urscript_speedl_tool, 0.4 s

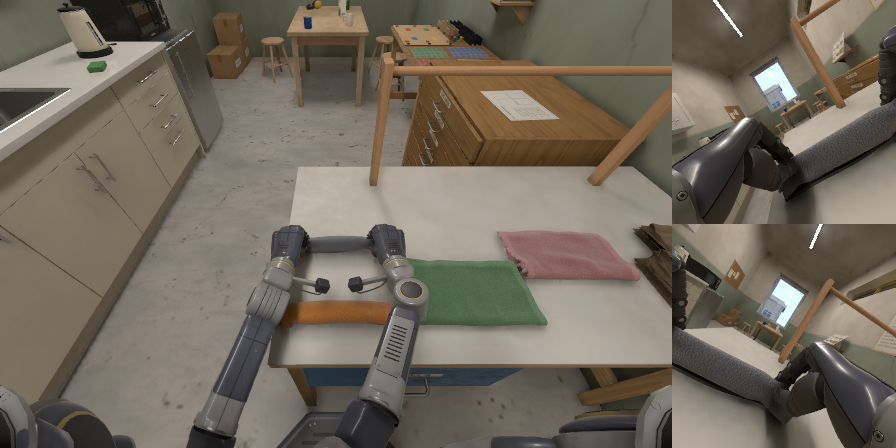R 99 566 452, -15 75 64, -1 -65 76, 4, tips 16 33 125, 22 52 126, 5 52 128, -13 47 122, -27 49 109. L -87 566 449, 16 75 65, 1 65 -76, 2, tips 16 -36 124, 22 -52 126, 4 -53 128, -13 -47 122, -28 -49 110. Base. Head 0 48. Camera 1416, 0 74 67, 100 0 0

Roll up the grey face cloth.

speedl(in_tool([0.000, -0.005, -0.003, -0.01, 0.00, 0.00]), a=5) # right
rq_move(255) # right
set_thumb([0.000, 0.000, 0.000]) # right
set_index([0.000, 0.000, 0.000]) # right
set_middle([0.000, 0.000, 0.000]) # right
set_ring([0.000, 0.000, 0.000]) # right
set_little([0.000, 0.000, 0.000]) # right
speedl(in_tool([0.000, 0.006, -0.007, 0.01, -0.02, 0.02]), a=5) # left
rq_move(254) # left
set_thumb([0.000, 0.000, 0.000]) # left
set_index([0.000, 0.000, 0.000]) # left
set_middle([0.000, 0.000, 0.000]) # left
set_ring([0.000, 0.000, 0.000]) # left
set_little([0.000, 0.000, 0.000]) # left
set_base([0.000, 0.000, 0.000])
set_head([0.00, 0.00])
